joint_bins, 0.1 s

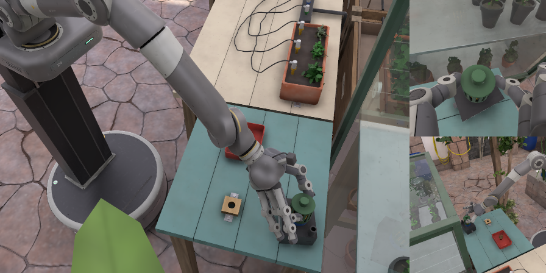R joints 1 64 2 73 9 -12 86, 944 1 138, 80 0 -60, 0 -100 1, 51, tips 0 -38 175, 30 107 171, 0 36 178, -30 94 177. Torso joints 863. Camera 978 -438 947, -36 48 -80, 84 54 -5

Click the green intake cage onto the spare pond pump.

128 130 128 127 128 128 128 61 128 128 128 128 128 128 128 128 128 128 128 128 128
